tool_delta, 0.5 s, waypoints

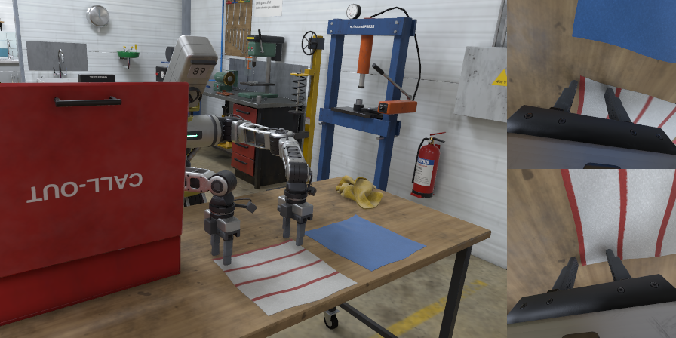R -60 553 1017, 1 100 -2, 57 -2 -82, 52. L 149 553 1149, 1 100 -1, 57 -2 -82, 51. Base. Camera 573, 1 28 96, 100 -5 0

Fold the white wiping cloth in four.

R500503510500500500493 L500500510500500500494 B500500500
